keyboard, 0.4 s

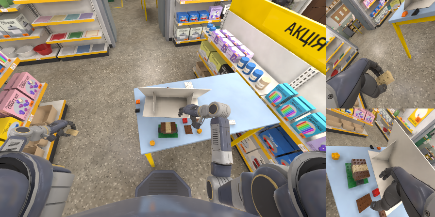R 140 618 338, 0 100 0, -71 0 71, 76, tips 15 1 124, 24 92 125, 6 92 125, -10 40 66, -21 39 59. L -579 698 294, 0 100 1, -21 1 -98, 25, tips 14 -26 124, 23 -67 125, 5 -67 125, -10 -43 56, -22 -42 51. Base. Head 0 56. Camera 1513, 0 83 56, 100 0 0

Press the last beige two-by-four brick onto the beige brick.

R> d18 w6 e3 x1 L> d30 r3 w2 e4 x15
